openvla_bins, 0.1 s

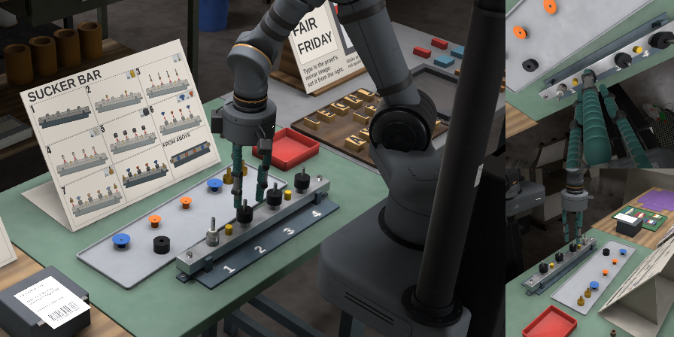R -15 51 1664, -5 85 53, 47 -45 76, 42. Camera 1046, 5 -85 -53

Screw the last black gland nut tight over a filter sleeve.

123 127 125 129 117 119 84
